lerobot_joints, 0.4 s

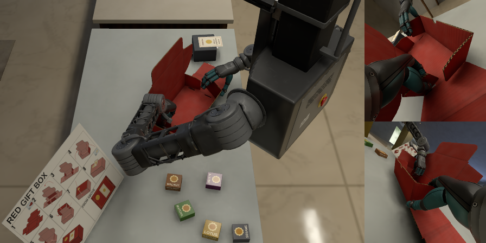R joints -4 56 -30 96 129 -35 -98, 419 -237 58, 22 41 -88, 41 78 47, 70, tips 52 24 123, 23 111 120, 4 107 127, -13 99 121. L joints 52 34 -89 91 65 -38 -31, 470 36 38, 17 9 -98, -9 99 7, 0, tips 18 -34 124, 20 -47 116, 5 -45 111, -10 -39 107. Torso joints 450. Base. Camera -321 872 1416, 41 -49 -77, -76 -65 1
{"right_j1.pos": -4.4, "right_j2.pos": 55.8, "right_j3.pos": -29.8, "right_j4.pos": 95.7, "right_j5.pos": 129.3, "right_j6.pos": -34.9, "right_j7.pos": -98.4, "right_grip.pos": 73, "right_thumb_x.pos": 52.0, "right_thumb_y.pos": 23.9, "right_thumb_z.pos": 122.7, "right_index_x.pos": 22.5, "right_index_y.pos": 111.0, "right_index_z.pos": 120.4, "right_middle_x.pos": 3.9, "right_middle_y.pos": 107.1, "right_middle_z.pos": 126.8, "right_ring_x.pos": -12.9, "right_ring_y.pos": 99.1, "right_ring_z.pos": 121.2, "left_j1.pos": 51.9, "left_j2.pos": 33.5, "left_j3.pos": -88.6, "left_j4.pos": 90.6, "left_j5.pos": 64.7, "left_j6.pos": -38.1, "left_j7.pos": -31.3, "left_grip.pos": 0, "left_thumb_x.pos": 18.1, "left_thumb_y.pos": -34.1, "left_thumb_z.pos": 124.5, "left_index_x.pos": 20.5, "left_index_y.pos": -46.6, "left_index_z.pos": 115.7, "left_middle_x.pos": 5.4, "left_middle_y.pos": -45.3, "left_middle_z.pos": 111.4, "left_ring_x.pos": -10.3, "left_ring_y.pos": -39.5, "left_ring_z.pos": 106.9, "t1.pos": 450.1, "forward.pos": 0.0, "left.pos": 0.0, "turn_left.pos": 0.0}

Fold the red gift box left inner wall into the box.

{"right_j1.pos": -4.4, "right_j2.pos": 55.9, "right_j3.pos": -29.8, "right_j4.pos": 95.8, "right_j5.pos": 129.4, "right_j6.pos": -34.9, "right_j7.pos": -98.3, "right_grip.pos": 26, "right_thumb_x.pos": 54.2, "right_thumb_y.pos": 105.4, "right_thumb_z.pos": 72.8, "right_index_x.pos": 26.8, "right_index_y.pos": 142.2, "right_index_z.pos": 98.8, "right_middle_x.pos": 3.9, "right_middle_y.pos": 149.8, "right_middle_z.pos": 105.2, "right_ring_x.pos": -17.5, "right_ring_y.pos": 142.7, "right_ring_z.pos": 99.4, "left_j1.pos": 51.4, "left_j2.pos": 33.6, "left_j3.pos": -88.7, "left_j4.pos": 89.8, "left_j5.pos": 64.7, "left_j6.pos": -37.3, "left_j7.pos": -31.8, "left_grip.pos": 0, "left_thumb_x.pos": 15.5, "left_thumb_y.pos": -60.0, "left_thumb_z.pos": 113.5, "left_index_x.pos": 20.0, "left_index_y.pos": -37.8, "left_index_z.pos": 111.5, "left_middle_x.pos": 4.5, "left_middle_y.pos": -41.5, "left_middle_z.pos": 108.2, "left_ring_x.pos": -10.3, "left_ring_y.pos": -37.9, "left_ring_z.pos": 105.7, "t1.pos": 449.6, "forward.pos": -0.1, "left.pos": -0.1, "turn_left.pos": 0.0}
